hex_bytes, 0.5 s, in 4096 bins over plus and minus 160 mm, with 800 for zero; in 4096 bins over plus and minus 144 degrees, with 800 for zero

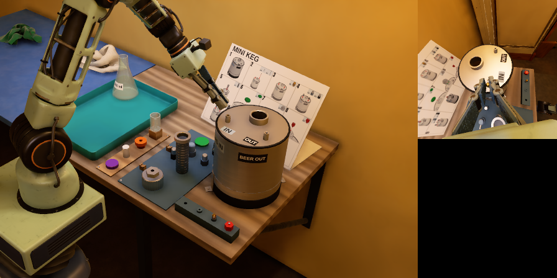R 68 731 1166, 63 76 -15, -23 -1 -97, 10. Base. Camera 1813, 3 60 80, 100 -5 0

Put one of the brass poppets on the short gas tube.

82A806855806801804FFF800800800
